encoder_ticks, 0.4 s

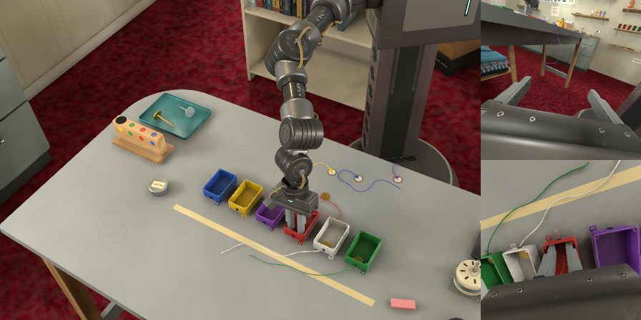R joints 97 40 -122 52 -59 17 -33, 675 -506 876, 22 -1 -98, -62 -78 -13, 20. L joints 52 38 -99 69 -8 60 -143, 474 138 744, -14 -98 -13, -99 14 -3, 110. Torso joints 699. Camera 1514 -609 2062, -68 -2 -73, 7 99 -8
3156,2498,661,2636,1380,2240,1676,20,2636,2482,925,2831,1961,2731,426,110,699

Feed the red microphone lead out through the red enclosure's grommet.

3190,2507,663,2651,1349,2244,1671,20,2636,2481,925,2830,1961,2732,426,110,699
